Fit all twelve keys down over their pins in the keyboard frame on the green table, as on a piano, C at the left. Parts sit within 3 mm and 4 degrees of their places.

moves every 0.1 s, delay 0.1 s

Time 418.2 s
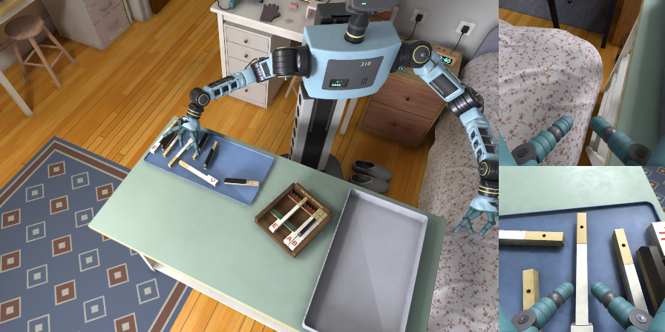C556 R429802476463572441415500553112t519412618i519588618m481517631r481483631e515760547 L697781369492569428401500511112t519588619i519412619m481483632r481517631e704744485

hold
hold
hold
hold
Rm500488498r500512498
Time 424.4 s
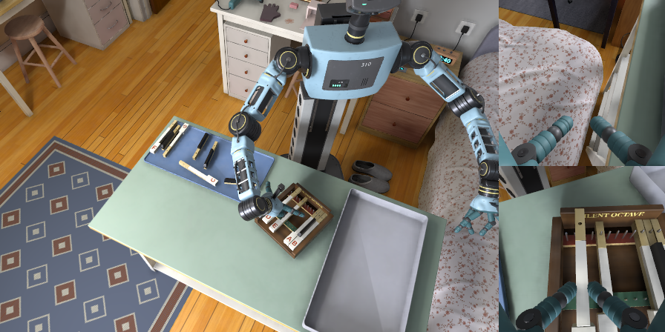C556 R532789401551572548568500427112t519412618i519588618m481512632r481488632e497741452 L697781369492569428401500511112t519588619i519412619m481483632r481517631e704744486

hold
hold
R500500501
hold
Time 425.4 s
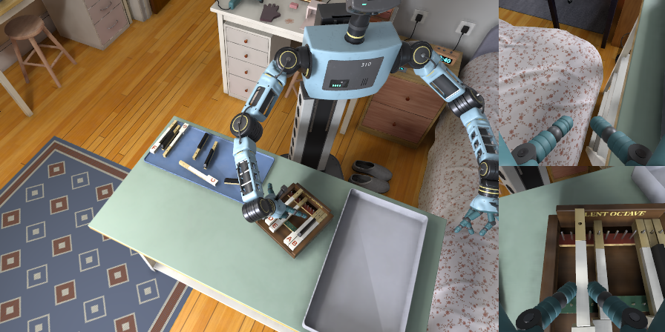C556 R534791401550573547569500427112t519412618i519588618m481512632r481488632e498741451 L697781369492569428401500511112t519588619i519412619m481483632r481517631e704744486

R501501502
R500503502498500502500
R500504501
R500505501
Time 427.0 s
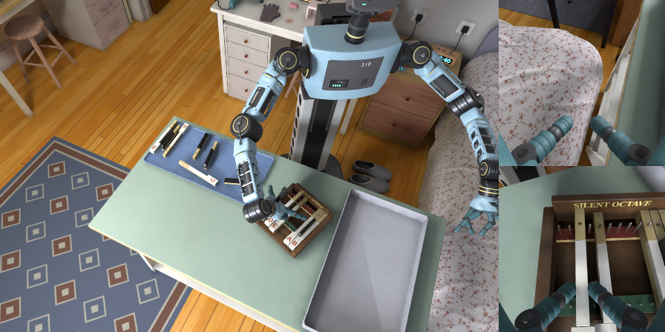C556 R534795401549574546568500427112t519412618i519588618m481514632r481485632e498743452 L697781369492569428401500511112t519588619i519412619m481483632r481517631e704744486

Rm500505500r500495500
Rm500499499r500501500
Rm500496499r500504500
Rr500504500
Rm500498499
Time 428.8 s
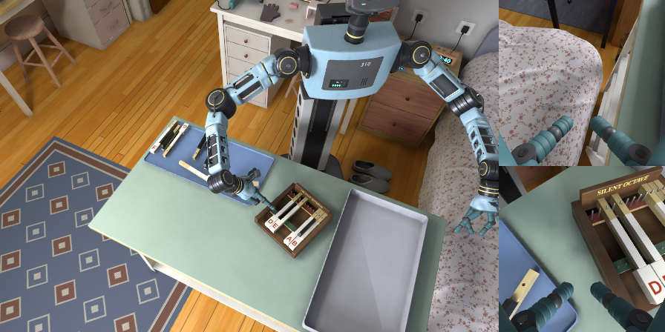C556 R510788414564573523535499406112t519412618i519588618m481517631r481483631e473735477 L697781369492569428401500511112t519588619i519412619m481483632r481517631e704744486

R448499530500525499500
R448499529500525499500
R448499529500524500500
R447498529500524500500
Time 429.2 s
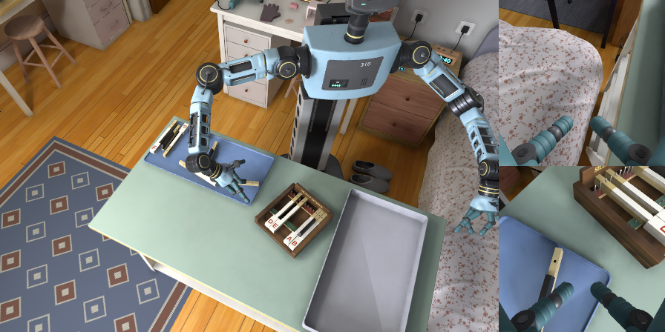C556 R493788423569572504507499400112t519412618i519588618m481517631r481483631e465715489 L697781369492569428401500511112t519588619i519412619m481483632r481517631e704744486

R446498529500525500500e501464515
R445498529500525500500e499484525
R446499529500525500500e497500533
R447502530500525500500e497509537
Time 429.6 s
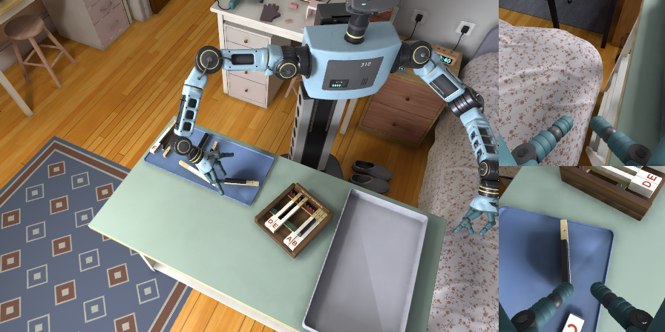C556 R475788431567572485479499402112t519412618i519588618m481517631r481483631e465701494 L697781369492569428401500511112t519588619i519412619m481483632r481517631e704744485

R449506530501524499500e499513534
R456512527501521499500e499519528
R464517523501518499500e499521520
R476518515500512500500e499519511
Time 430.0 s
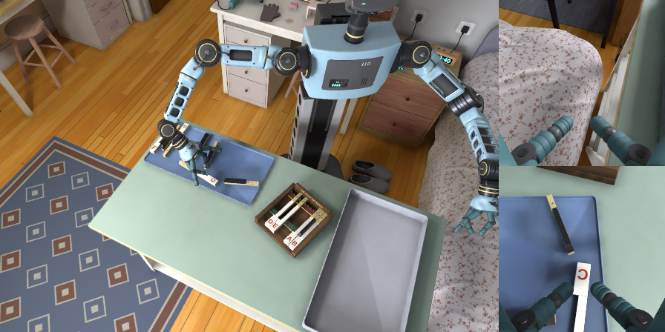C556 R458789440561572467453499412112t519412618i519588618m481517631r481483631e464704505 L697781369492569428401500511112t519588619i519412619m481483632r481517631e704744485

R486516509e500513503
R494511504e499509498
hold
hold
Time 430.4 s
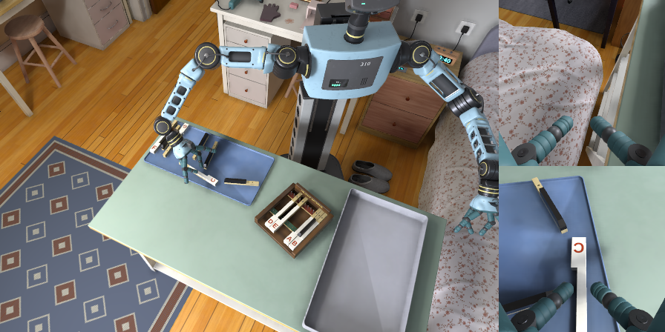C556 R451794443558571461444500417112t519412618i519588618m481517631r481483631e464710507 L697781369492569428401500511112t519588619i519412619m481483632r481517631e704744485

hold
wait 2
R501499501
R501499502500501500500
hold
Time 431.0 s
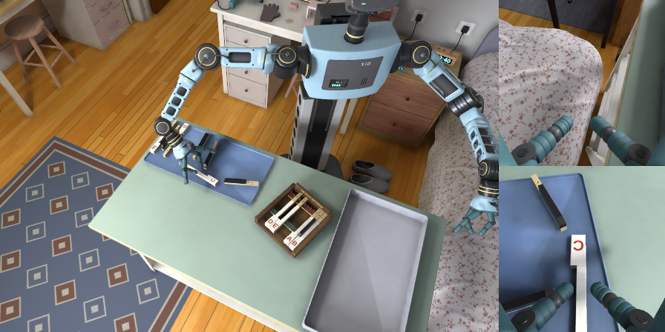C556 R451795443558572461444499417112t519412618i519588618m481517631r481483631e464710507 L697781369492569428401500511112t519588619i519412619m481483632r481517631e704744485

R501499502
hold
hold
R501504500
R501508500
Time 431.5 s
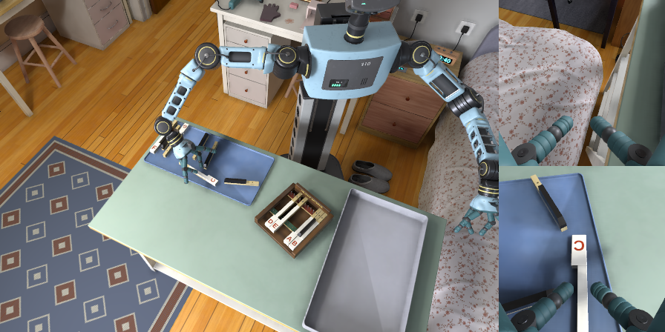C556 R451795443557572461444500417112t519412618i519588618m481517631r481483631e464710508 L697781369492569428401500511112t519588619i519412619m481483632r481517631e704744485

R501514500
R501517500
R502517500
R501514500
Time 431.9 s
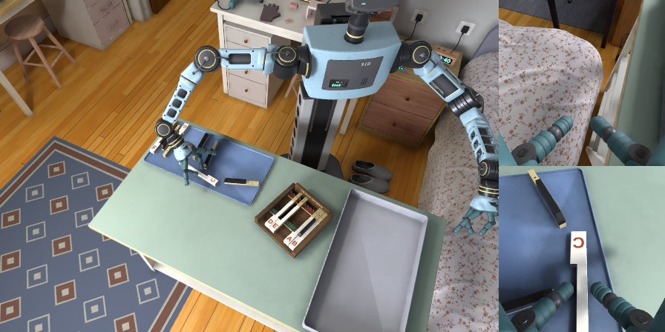C556 R451799443558572460444500417112t519412618i519588618m481517631r481483631e464712506 L697781369492569428401500511112t519588619i519412619m481483632r481517631e704744485

R501510501
R501507501
hold
hold
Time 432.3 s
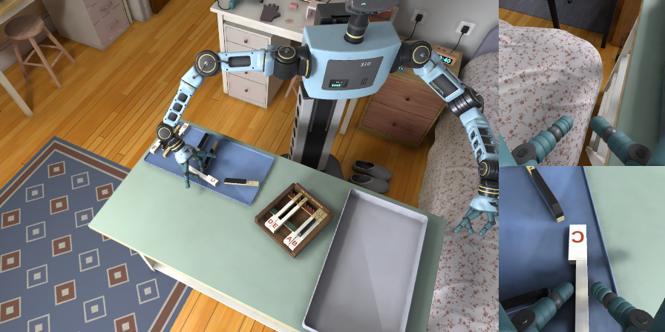C556 R451803443557572460444500417112t519412618i519588618m481517631r481483631e464715505 L697781369492569428401500511112t519588619i519412619m481483632r481517631e704744485

hold
R500499501
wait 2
Rm500488498r500512498
hold
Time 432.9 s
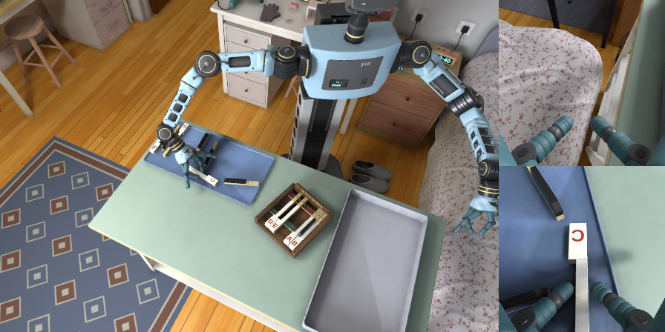C556 R451803443557572461444500417112t519412618i519588618m481517631r481483631e464716505 L697781369492569428401500511112t519588619i519412619m481483632r481517631e704744485

hold
Rm500487497r500514496
Rm500486496
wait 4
Re500504502
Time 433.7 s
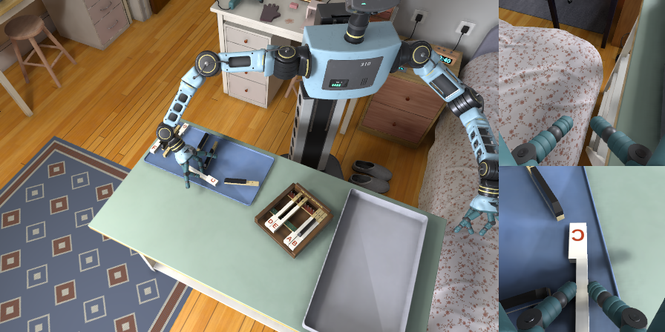C556 R451803443557572461444500417112t519412618i519588618m481512632r481488632e464716505 L697781369492569428401500511112t519588619i519412619m481483632r481517631e704744485

Re501507506
Re502511510
Re503515513
Re503519513
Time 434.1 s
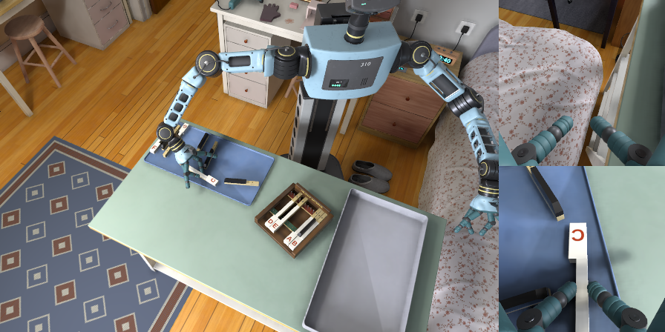C556 R451803443557572461444499417112t519412618i519588618m481512632r481488632e464717507 L697781369492569428401500511112t519588619i519412619m481483632r481517631e704744485

Re504520513
Re505521512
R501496501
R501490501
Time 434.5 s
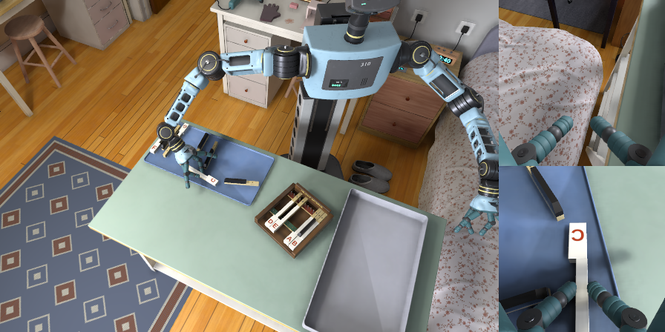C556 R451803443557572461444500417112t519412618i519588618m481512632r481488632e466723511 L697781369492569428401500511112t519588619i519412619m481483632r481517631e704744485

R503477500500501500500e502498515
R505462498500502500500e503493521
R513457494500508500500
R523459488500515500500
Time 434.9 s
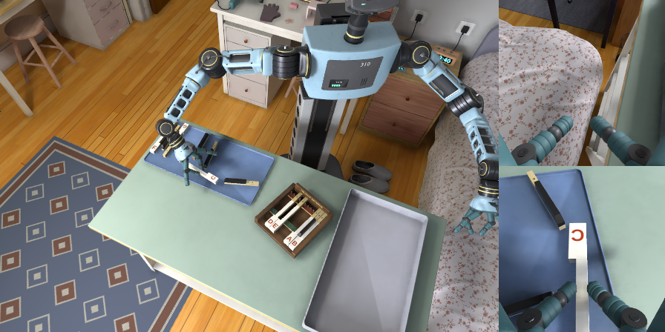C556 R452796442557572460442500418112t519412618i519588618m481512632r481488632e467724516 L697781369492569429401500511112t519588619i519412619m481483632r481517631e704744485

R532470484500521500500
R536480481499524500500
R537490480499525500500
R537495480499525499500
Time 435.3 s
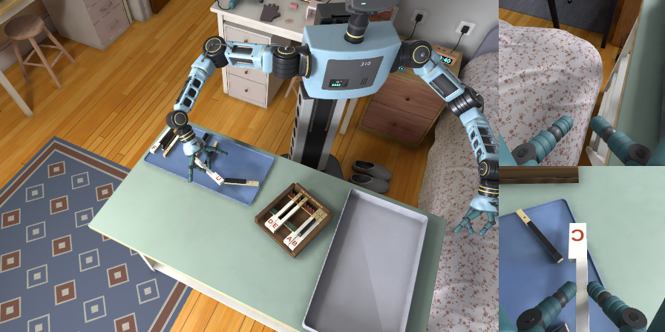C556 R461787437546573449426500433112t519412618i519588618m481512633r481488632e470721528 L697781369492569428401500511112t519588619i519412619m481483632r481517631e704744485

R537498481499525499500
R538499481499525499500
R536499482499524500500
R533499483499523500500e492463482
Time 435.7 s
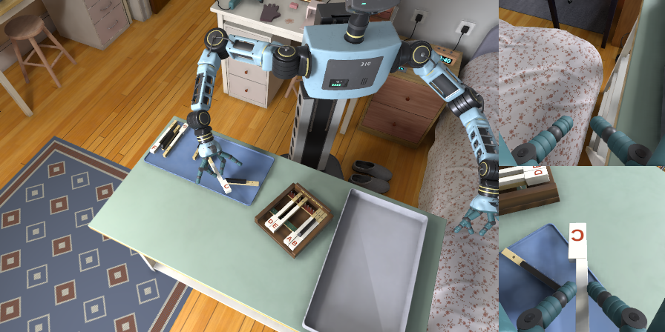C556 R473786430529573438410499457112t519412618i519588618m481512633r481488632e471715533 L697781369492569428401500511112t519588619i519412619m481483632r481517631e704744485

R530500485499520500500e491462474
R528499487499517499500e492471472
R527499489499513498500e495495484
R524498490499512498500e498517496
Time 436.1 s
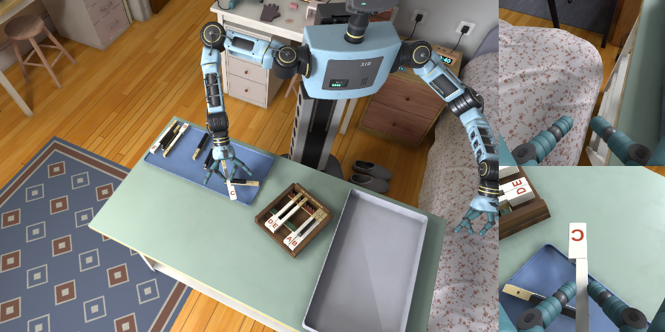C556 R481786425514573433402498478112t519412618i519588618m481512633r481488632e469703526 L697781369492569429401500511112t519588619i519412619m481483632r481517631e704744485

R522499490499513499500e499532504 Le499502499
R524500487499517500500e499542500 Le498502499
R530499484499521500500
R534499480499524500500
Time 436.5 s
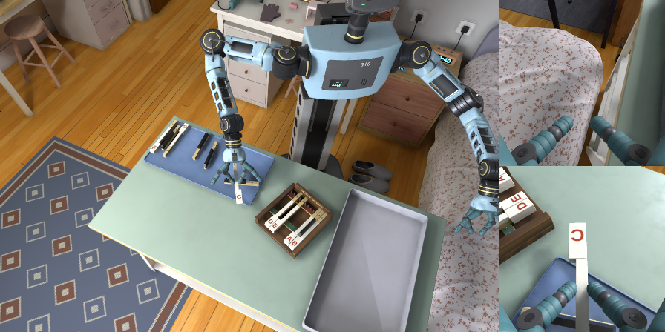C556 R489786422505573431400500493112t519412618i519588618m481512633r481488632e468711526 L697781369492569428401500511112t519588619i519412619m481483632r481517631e704745485

R536498479499525500500
R536497480499525500500e490515435
R527496485499520501500e493507441
Re497502462
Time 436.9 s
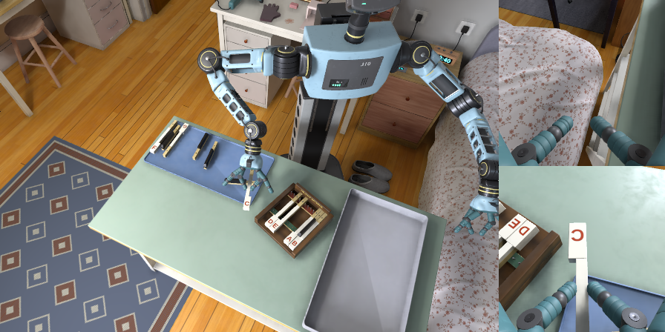C556 R501786415486572432402500520112t519412618i519588618m481512633r481488632e466721513 L697781369492569429401500511112t519588619i519412619m481483632r481517631e703745485

hold
hold
hold
hold
